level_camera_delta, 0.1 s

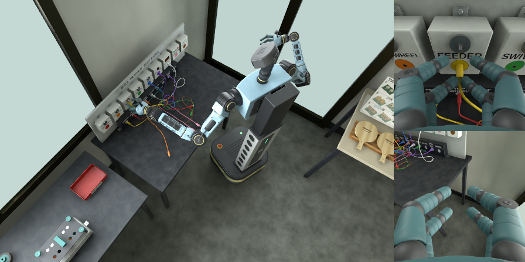R 519 1478 1476, -90 42 10, 11 0 99, 22, tips 19 -19 131, 19 19 131, -19 19 131, -19 -19 131. L -382 1521 961, -77 37 52, 56 0 83, 29, tips 19 22 131, 19 -22 131, -19 -8 131, -19 9 131. Base. Camera 1731, 2 89 45, 100 -3 0

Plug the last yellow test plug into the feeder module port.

R499500500t500500500i500499500m500500500r500500500 L501500499500500501501t500501500i500500500m500511496r500491497 B500500500
